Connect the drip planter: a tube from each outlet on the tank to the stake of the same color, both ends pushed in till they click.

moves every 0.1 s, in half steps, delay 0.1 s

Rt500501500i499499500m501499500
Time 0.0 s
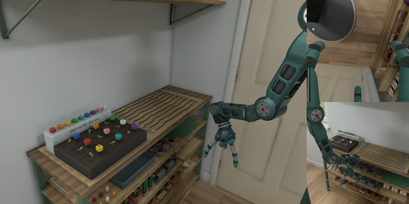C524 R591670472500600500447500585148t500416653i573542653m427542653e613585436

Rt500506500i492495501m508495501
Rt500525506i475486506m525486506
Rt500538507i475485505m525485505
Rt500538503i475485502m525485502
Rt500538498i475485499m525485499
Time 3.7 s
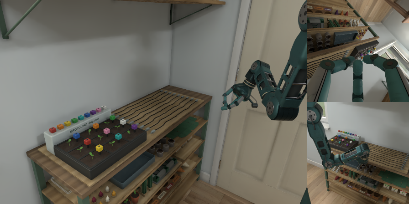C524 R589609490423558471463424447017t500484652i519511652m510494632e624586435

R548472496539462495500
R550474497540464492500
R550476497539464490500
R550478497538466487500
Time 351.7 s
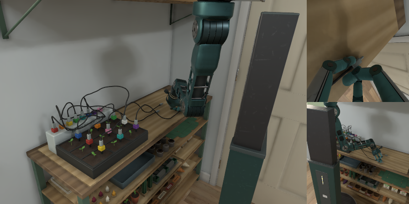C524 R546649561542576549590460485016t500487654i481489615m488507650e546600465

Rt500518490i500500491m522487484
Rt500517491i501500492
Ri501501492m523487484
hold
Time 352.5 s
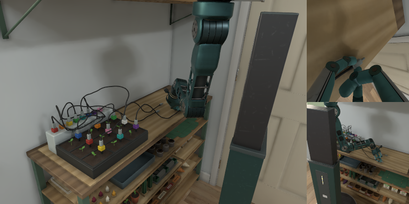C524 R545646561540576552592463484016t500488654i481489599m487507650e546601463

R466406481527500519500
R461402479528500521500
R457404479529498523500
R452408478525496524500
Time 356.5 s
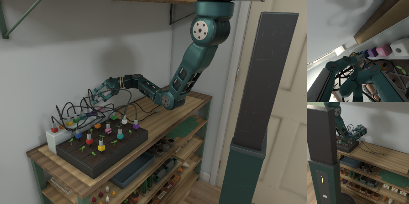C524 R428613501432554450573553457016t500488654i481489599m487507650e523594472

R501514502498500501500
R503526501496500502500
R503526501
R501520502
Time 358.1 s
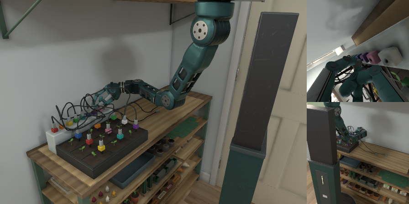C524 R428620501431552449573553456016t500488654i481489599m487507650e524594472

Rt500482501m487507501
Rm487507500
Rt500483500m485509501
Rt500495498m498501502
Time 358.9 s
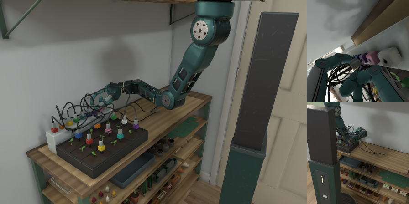C524 R428620501432553449573552456031t500475652i481489599m478512652e524594472

Rt500504497
hold
hold
R495484493494500496500
R491470489490500491500
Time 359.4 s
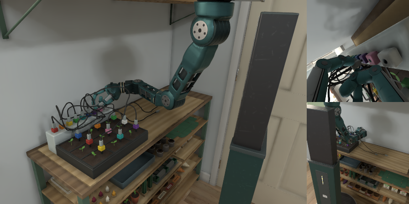C524 R428620501432553449573552456024t500483647i481489599m481511652e524594472

R493476492493500492500t500500501
hold
hold
hold
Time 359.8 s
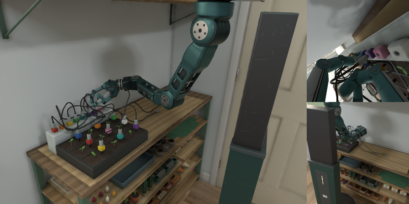C524 R427616499434553447575547454024t500483648i481489599m481511652e522594473

Rt500522495m515491497
Rm521488488
R499500498t500517495m521488487
Rt500522486m521488486
Rt500524483
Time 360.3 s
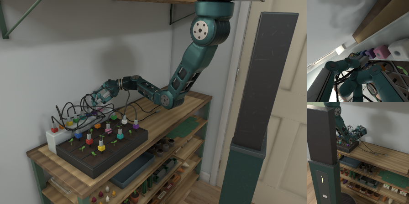C524 R427616500434553447575547453011t500495648i481489599m488507651e522594473

hold
Rm521488485
Rt500520485m522488485
Rt500519485
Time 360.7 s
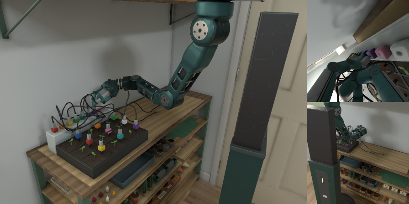C524 R427615500433553447575547453008t500499647i481489599m487507651e522594473

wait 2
R504510498
R504516498
R504520498499500498500
R503524497
R505530496
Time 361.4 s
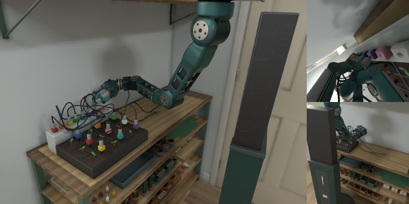C524 R426615500433552447574548453008t500502645i481489599m489507650e522593473

R505532496
R505538496
R504542494
R504544494
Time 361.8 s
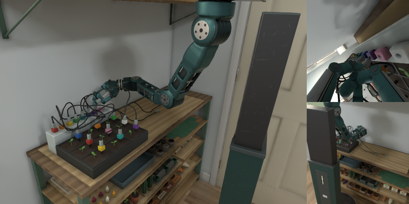C524 R426616500432551447574548453009t500505643i481489599m490506649e522593473

R504546494
hold
R494504502500500500500
hold
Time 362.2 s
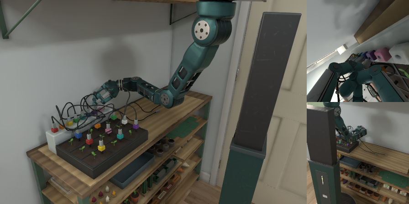C524 R426616500432551447573548452009t500505642i481489599m490506649e521593474

hold
R502508499
hold
hold
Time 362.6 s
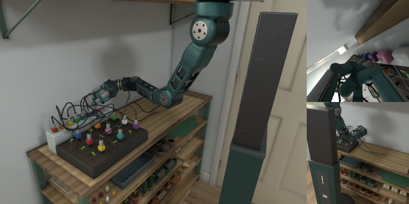C524 R425616501432550447573548452011t500508640i481489599m490506649e521593474

R501510493
R501512491
R501512491
hold
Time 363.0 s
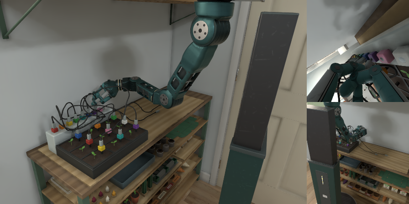C524 R425616500432550447573549452011t500508640i481489599m490506649e521593473

hold
hold
R502508495
R502504495
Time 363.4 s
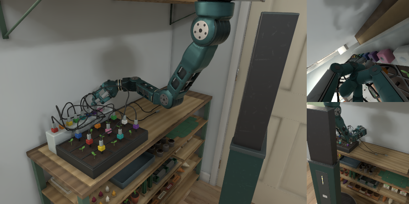C524 R425616500432550447573549452012t500509640i481489599m490506649e521593473

hold
hold
hold
Rt500478515i503502514m491505504
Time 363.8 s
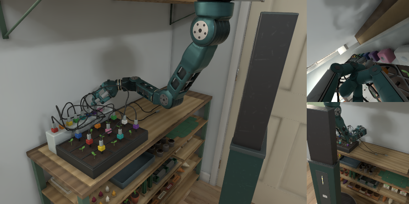C524 R425616500432551447573549452012t500509640i481489599m490506649e521593473

Rt500470515i504503515
Rt500471513i504503515
Rt500478504i503502512m496502501
Rt500498498i502501510
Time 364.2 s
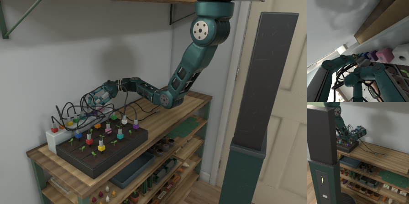C524 R425616499432551447574548453022t500480655i485491615m482510653e522594473

Rt500508495i502501509
Rt500513494i503501509
Rt500510496i503502509
Rt500505497i502501506
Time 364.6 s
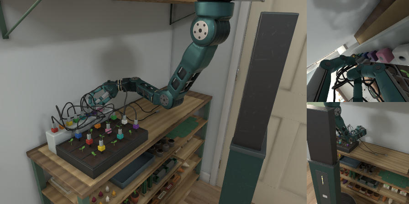C524 R425616499432551447573548452017t500486650i488493628m481511653e522593473

hold
hold
Rt500499501
Rt500498503
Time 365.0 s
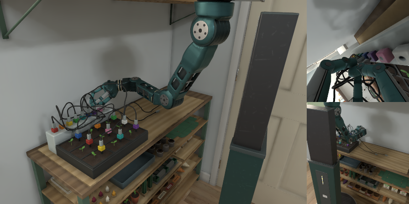C524 R425616499432551447573548452014t500489648i489494632m481511653e522593473

Rt500489504i495497489
Rt500489503i491495485
Rt500491502i492496486
Ri496497487
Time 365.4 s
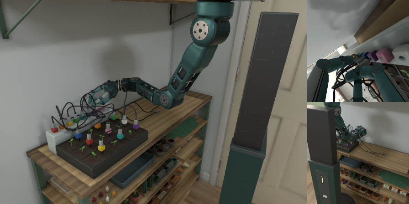C524 R425616499432551447573548452025t500479652i483490621m481511653e522593473

Ri498499490
Ri500500491
Ri500500491
Rt500502499i501501491
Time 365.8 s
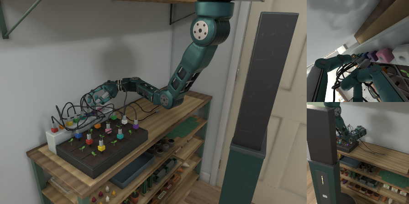C524 R425616499432551447573548452029t500476652i480489607m481511653e522593473

Ri501501493
Rt500503498
Rt500503498
Rt500503498
Rt500503498
R502500499499500498500t500502498
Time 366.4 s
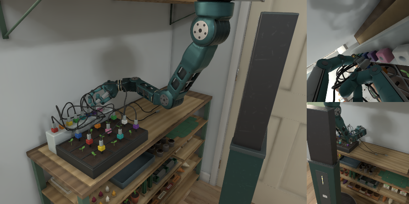C524 R425616499432551447573548452025t500481649i482489599m481511653e522593473

R512498497
R518496497499500498500
R514496497499500498500
hold
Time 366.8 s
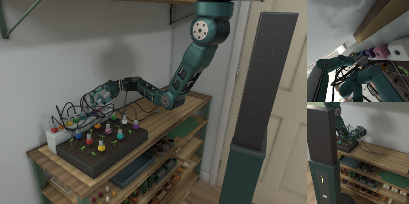C524 R428616499433551447574547452024t500483648i482489599m481511653e523594472

hold
hold
hold
Rt500502500
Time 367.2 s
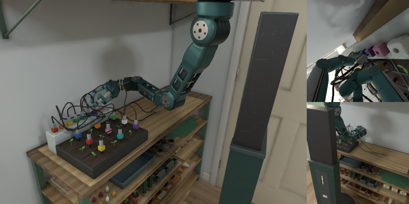C524 R428616499433552447574547452024t500483648i482489599m481511653e523594472

Rt500522495m517490494
Rm521488488
Rt500518494m521488486
Rt500523485m520488486
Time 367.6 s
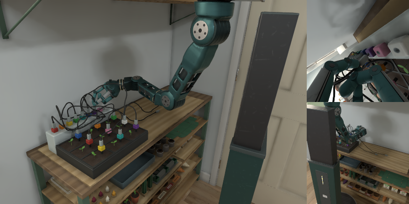C524 R428615499433551447574547452011t500495648i482489599m488507651e523594472

Rt500526481
hold
Rt500524482m521488485
Rt500522483m522487484
